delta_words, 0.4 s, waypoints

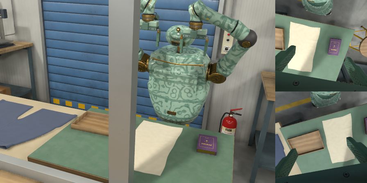R 61 278 1459, 0 100 0, 93 0 -37, 110. L 294 296 1358, 0 100 0, 93 0 -37, 110. Base. Camera 745, 1 36 93, 100 -4 0

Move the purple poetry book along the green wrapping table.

R right 1 away 1 L right 1 B528489513
